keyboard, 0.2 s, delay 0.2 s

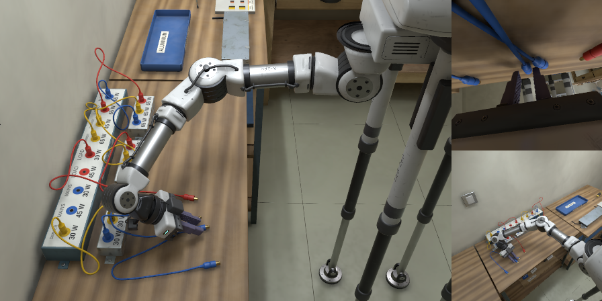R -80 959 741, 71 68 18, -25 -1 97, 22. Base. Camera 1804, -1 69 73, 100 1 0

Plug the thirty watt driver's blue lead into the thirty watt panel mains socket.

> f1
